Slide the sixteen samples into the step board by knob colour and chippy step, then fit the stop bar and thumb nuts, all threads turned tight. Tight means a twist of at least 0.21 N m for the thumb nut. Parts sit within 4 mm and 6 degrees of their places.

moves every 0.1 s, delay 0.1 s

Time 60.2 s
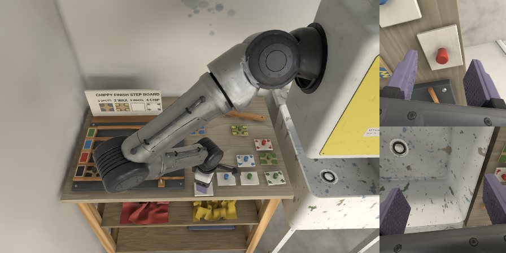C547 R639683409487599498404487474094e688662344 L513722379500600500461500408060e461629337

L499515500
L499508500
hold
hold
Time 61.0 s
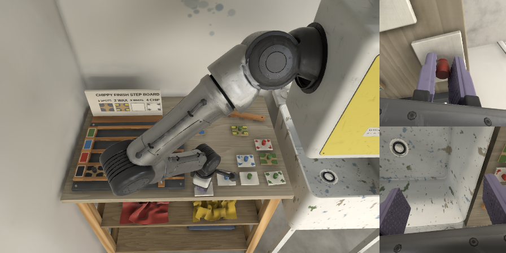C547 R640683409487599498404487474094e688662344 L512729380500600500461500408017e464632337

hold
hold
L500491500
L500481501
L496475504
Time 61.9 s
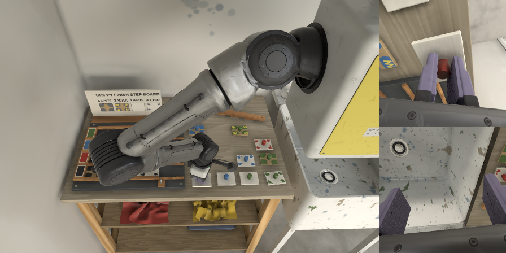C547 R640683409487599498404487474094e688662344 L509718384500600500461500408016e458625341

L470501539500501500500
L469502540
L469504539
L473506534e499503519
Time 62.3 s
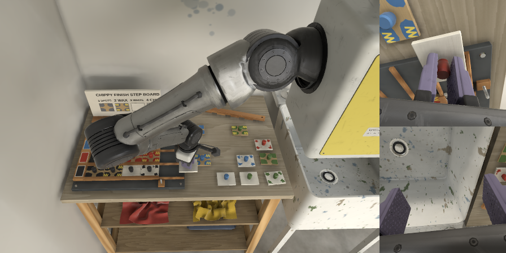C547 R640683409487599498404487474094e688662344 L496718400500600500460500408016e455623349

L479507528
L485506519
L492505511
L496502504
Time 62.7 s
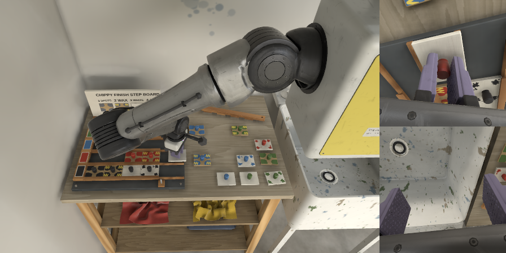C547 R640683409487599498404487474094e688663344 L487721413500600500460500408016e455625356

hold
hold
L500500500
L500501500
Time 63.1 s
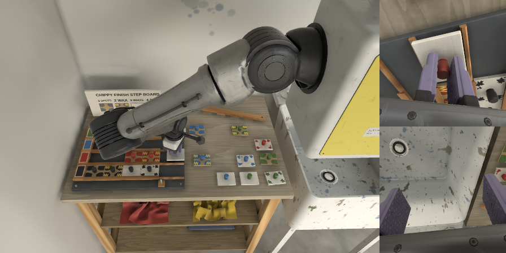C547 R640683409487599498404487474094e688662344 L486721414500600500460500408016e455626356

L498507500
L494513500
L486511500
L478505500
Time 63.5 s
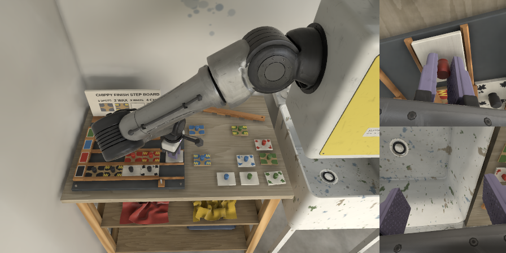C547 R640683409487599498404487474094e688663344 L484725414500600500460500408016e456627356

L468501499
L463501499
L464501499
L468501499
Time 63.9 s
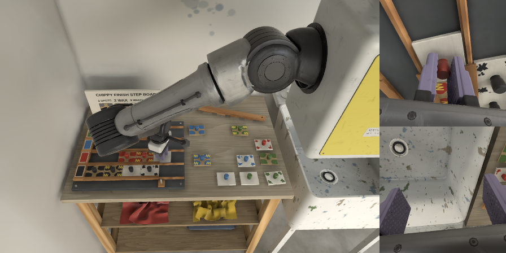C547 R639683409487599498404487474094e688662344 L470725414500600500460500408016e454623357

L476501499
L486501499500500500512
L494501500
hold
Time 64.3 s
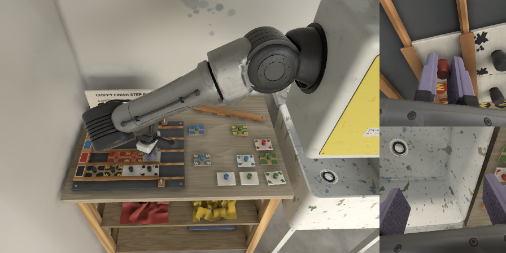C547 R640683409487599498404487474094e688662344 L461725414500600500460500408016e452620357

hold
hold
hold
L500499500
hold
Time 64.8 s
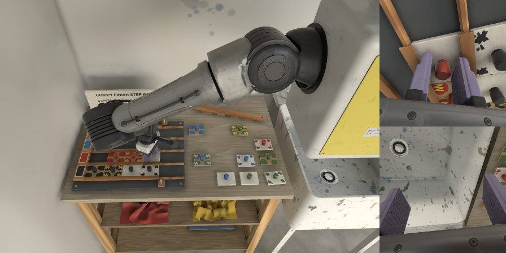C547 R640683409487599498404487474094e688663344 L461726414500600500460500408028e452620357

hold
hold
L506492499
L514485498500500500532
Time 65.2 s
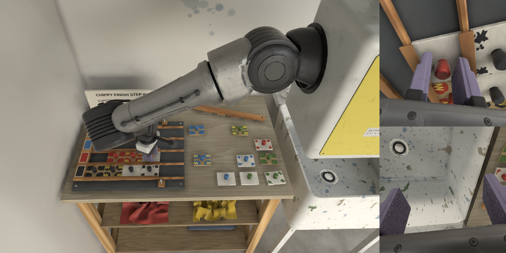C547 R640683409487599498404487474094e688663344 L461725413500600500460500408028e452620357

L527484499
L539488502
L549492505
L553495507
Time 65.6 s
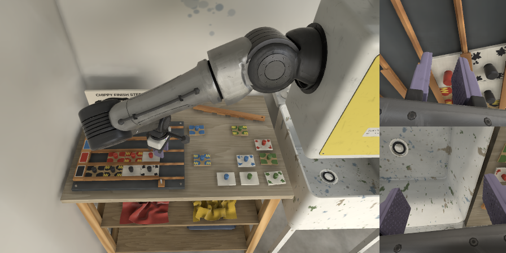C547 R640683409487599498404487474094e688663344 L474719414500600500460500408031e451618357

L554498509
L554501509e519531507
L554502510
L554501510
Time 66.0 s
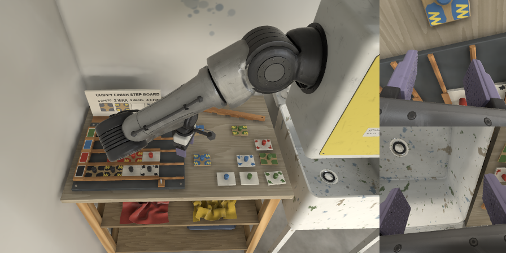C547 R640683409487599498404487474094e688662344 L498718417500600500460500408060e458629358

L554501509
L554502509
L554502510
L554501510
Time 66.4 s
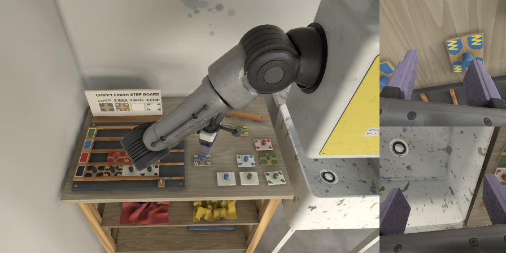C547 R640683409487599498404487474094e688662344 L522719422500600500460500408060e470644362

L554501510e536527517
L554501509e537524518
L554501509e540523518
L554502509e542521517
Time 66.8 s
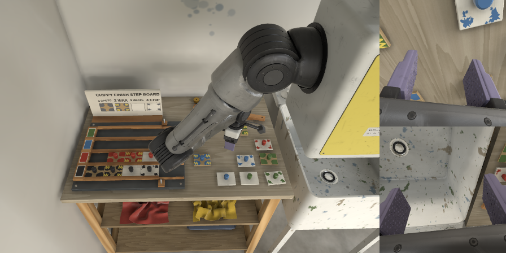C547 R640683409487599498404487474094e688662344 L545719426500600500460500408060e486657368

L554502509e543518518
L553501510
L547501509
L540501506
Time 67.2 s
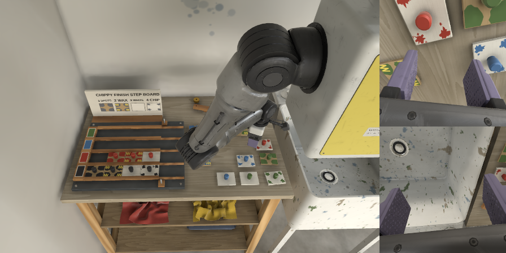C547 R640683409487599498404487474094e688662344 L569720430500600500460500408060e505665376

L527500504
L516500503
L507500501
hold
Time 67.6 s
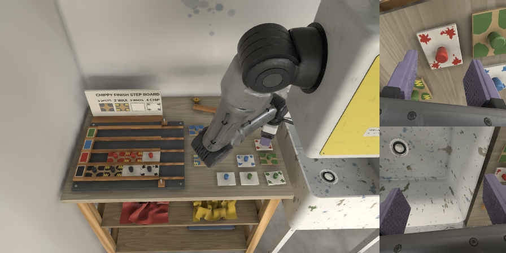C547 R640683409487599498404487474094e688662344 L580720432500600500460500408060e516667380

hold
hold
L497511502500500500472
L495521502
L496521501
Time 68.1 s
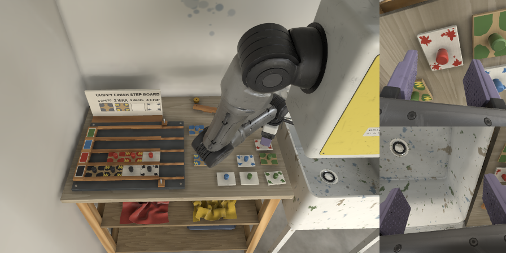C547 R640683409487599498404487474094e688662344 L579722432500600500460500408060e517668380

L498515501e500500503
L500508501
hold
hold
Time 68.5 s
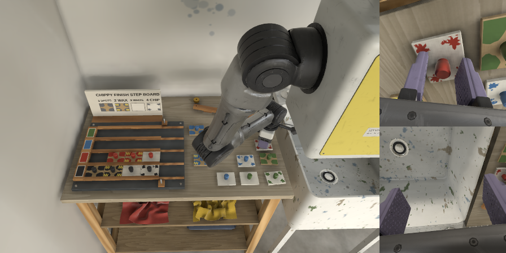C547 R640683409487599498404487474094e688662344 L578729432500600500460500408033e517668380

L500500499500500500468
hold
hold
hold
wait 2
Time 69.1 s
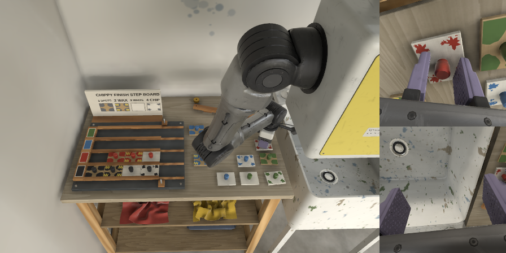C547 R640683409487599498404487474094e688662344 L578729432500600500460500408032e517668380

hold
hold
hold
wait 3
L500490500
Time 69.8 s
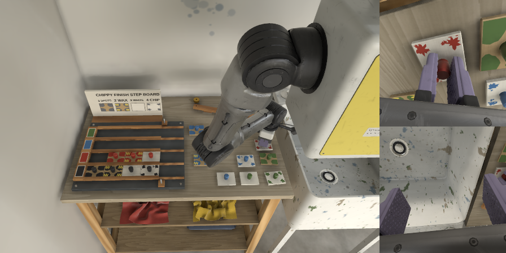C547 R640683409487599498404487474094e688662344 L578729432500600500460500408016e517668380

L499480500
L493475499
L486475497
L473484495
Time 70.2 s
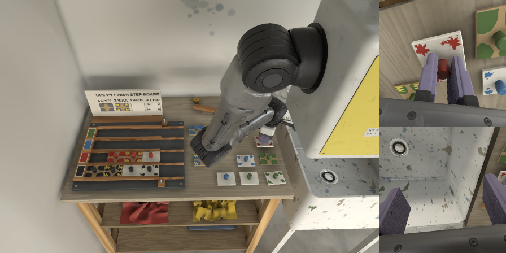C547 R640683409487599498404487474094e688662344 L577722432500600500460500408016e515667380

L461495493e466491490
L452500490e459487486
L449501489e458485483
L448501489e458482482
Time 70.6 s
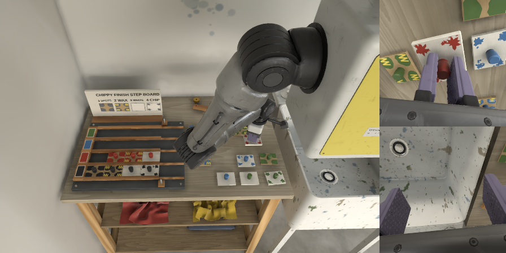C547 R640683409487599498404487474094e688662344 L562717429500600500460500408016e501663375

L447500490
L447500490
L447501489
L448500489
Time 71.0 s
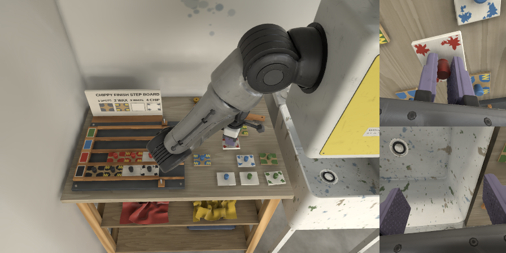C547 R640683409486599498404487474094e688662344 L538718425500600500460500408016e483655367

L447500490
L447500490e466467490
L447500490
L448502490
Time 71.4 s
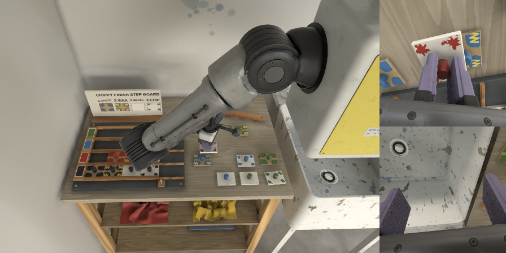C547 R640683409487599498404487474094e688662344 L515718420500600500460500408016e467642360

L450504490
L455506491
L462508493
L474507495
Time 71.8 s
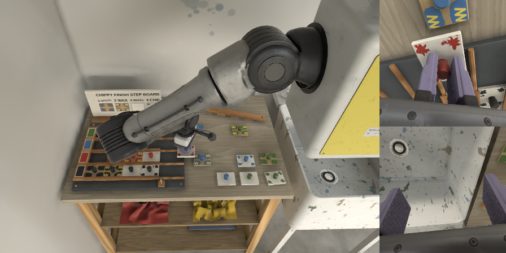C547 R640683409487599498404487474094e688662344 L494719416500600500460500408016e457629357

L485504497
L493502498
hold
hold
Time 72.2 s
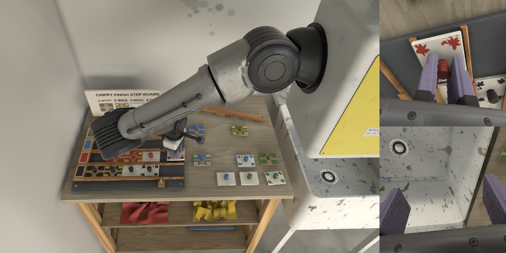C547 R640683409487599498404487474094e688662344 L485721414500600500460500408016e455626356

hold
hold
L498507500
L494514500
L487511500
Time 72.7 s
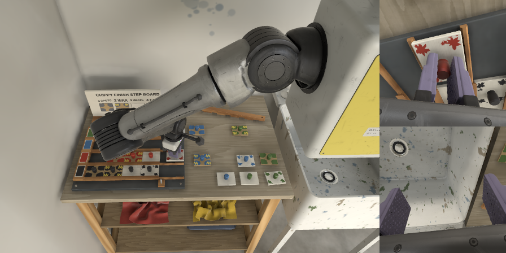C547 R640683409487599498404487474094e688662344 L485723414500600500460500408016e456626356

L478504500
L468501499
L463501499
L464501499
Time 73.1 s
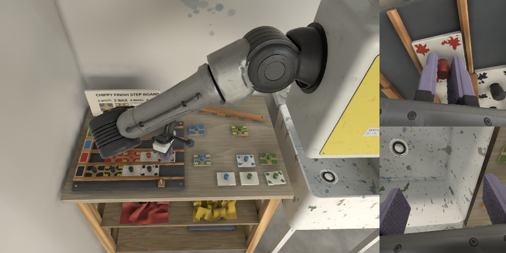C547 R639683409487599498404487474094e688662344 L474725414500600500460500408016e455625356

L467501499
L476501499
L485501500
L492501500
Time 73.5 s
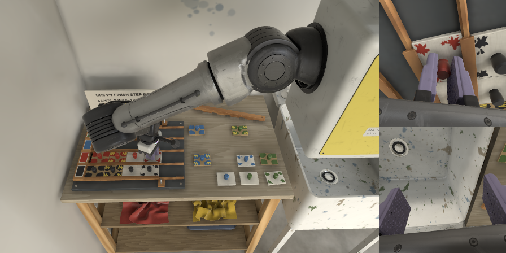C547 R639683409487599498404487474094e688662344 L462725414500600500460500408016e453621357

L495501500500500500512
hold
L497501500500500501500
hold
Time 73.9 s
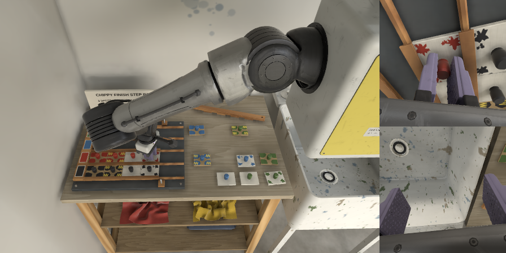C547 R640683409487599498404487474094e688662344 L460725414501600500460500408016e452620357

hold
hold
hold
hold
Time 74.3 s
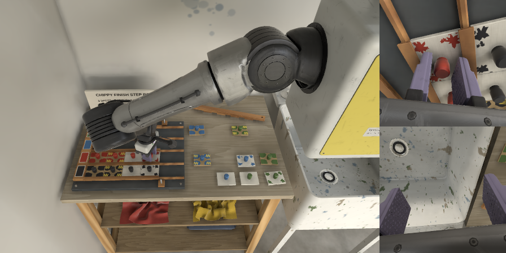C547 R640683409487599498404487474094e688662344 L460726414500600500460500408028e452620357

L506492498
L513485497500500500532
L524485499
L534488503
